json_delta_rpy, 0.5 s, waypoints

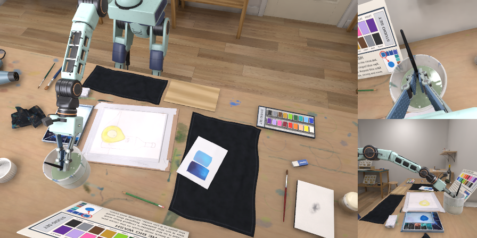R 934 103 108, 78 10 -62, 12 -99 -1, 8. Base. Camera 1142 615 936, -52 -17 -84, -28 96 -2

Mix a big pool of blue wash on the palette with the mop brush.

{"arm": {"position": {"x": 0.2, "y": 0.0, "z": 16.6}, "grip": 0.00}, "base": {"forward": 0.0, "left": -0.1, "turn_left": 0.0}}
